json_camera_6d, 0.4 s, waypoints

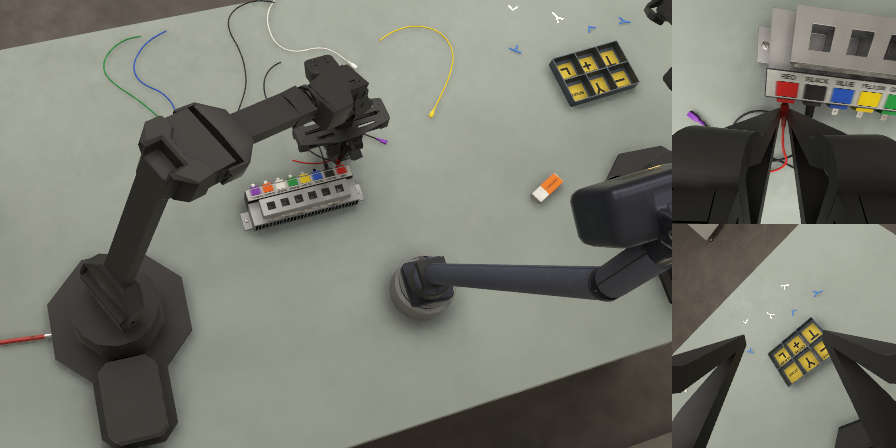R 538 -336 1342, -27 -30 92, 86 36 37, 66. L 1 -113 1353, -8 42 90, -93 30 -23, 6. Camera 2057, 13 -35 -93
{"right": {"position": [0.538, -0.336, 1.342], "rotation": [0.437, -0.885, -0.159, 0.859, 0.358, 0.367], "gripper": 0.066}, "left": {"position": [0.001, -0.113, 1.353], "rotation": [0.370, 0.854, -0.366, -0.925, 0.304, -0.228], "gripper": 0.006}}

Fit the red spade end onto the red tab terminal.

{"right": {"position": [0.537, -0.336, 1.342], "rotation": [0.436, -0.886, -0.160, 0.859, 0.357, 0.366], "gripper": 0.066}, "left": {"position": [0.003, -0.110, 1.352], "rotation": [0.348, 0.859, -0.375, -0.934, 0.282, -0.220], "gripper": 0.002}}
